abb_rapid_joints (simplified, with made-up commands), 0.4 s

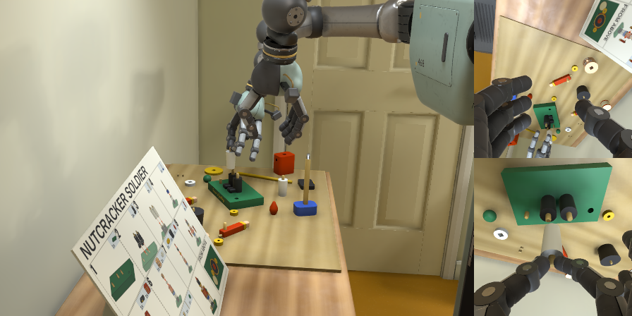R joints 83 55 -87 117 -69 -21 37, 555 -209 152, 39 15 -91, -35 94 0, 3, tips 0 -12 145, 23 77 145, 0 8 146, -23 78 144. L joints 129 44 -120 110 -64 30 -17, 516 179 302, 3 -24 -97, 100 9 1, 45, tips 0 33 145, 23 -30 146, 0 -30 146, -23 -30 146. Torso joints 778. Base. Camera 668 1179 590, -8 -94 -32, -100 8 2
T_ROB_R: MoveAbsJ [82.7,54.9,-87.1,116.8,-69.4,-20.9,36.5], v10, fine, tool0;
T_ROB_R: g_MoveTo 3.0;
T_ROB_R: Set_thumb [0.0,-12.4,144.7];
T_ROB_R: Set_index [23.0,77.5,145.1];
T_ROB_R: Set_middle [0.0,8.3,145.8];
T_ROB_R: Set_ring [-23.0,78.4,144.4];
T_ROB_L: MoveAbsJ [129.4,43.5,-120.5,109.9,-63.8,29.6,-16.9], v10, fine, tool0;
T_ROB_L: g_MoveTo 45.3;
T_ROB_L: Set_thumb [0.0,32.7,144.7];
T_ROB_L: Set_index [23.0,-30.3,146.3];
T_ROB_L: Set_middle [0.0,-30.3,146.3];
T_ROB_L: Set_ring [-23.0,-30.3,146.3];
Set_torso [777.8];
Set_base [0.0,0.0,0.0];

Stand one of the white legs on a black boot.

T_ROB_R: MoveAbsJ [82.8,55.8,-87.0,117.5,-70.2,-20.7,37.6], v30, fine, tool0;
T_ROB_R: g_MoveTo 0.0;
T_ROB_R: Set_thumb [0.0,-8.2,143.5];
T_ROB_R: Set_index [23.0,83.6,142.5];
T_ROB_R: Set_middle [0.0,2.8,143.6];
T_ROB_R: Set_ring [-23.0,83.3,142.1];
T_ROB_L: g_MoveTo 45.0;
T_ROB_L: Set_thumb [0.0,32.1,144.5];
T_ROB_L: Set_index [23.0,-30.3,145.9];
T_ROB_L: Set_middle [0.0,-30.3,145.9];
T_ROB_L: Set_ring [-23.0,-30.3,145.9];
Set_base [0.1,0.1,0.0];
